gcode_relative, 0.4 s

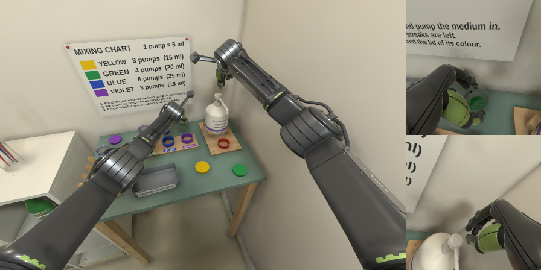R 751 -75 263, 25 -2 -97, 96 -15 25, 2, tips 15 38 124, 23 56 125, 6 55 125, -10 41 66, -22 39 60. L 770 103 57, 35 -36 -86, -71 -70 0, 43, tips 15 -16 124, 24 -75 125, 6 -74 125, -10 -40 62, -21 -39 55. Base. Head 0 43. Camera 109 0 578, 73 0 -68, 0 -100 0

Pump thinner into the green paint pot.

T1 G91 G1 X0.0 Y0.0 Z0.0 A0.0 B0.0 C0.0 S2.0
T2 G91 G1 X-27.0 Y-16.9 Z36.2 A0.6 B0.5 C-2.2 S28.2
T2 M100 (ring) 0.1 0.1 -1.9
T2 M100 (little) -0.5 -0.1 -2.1
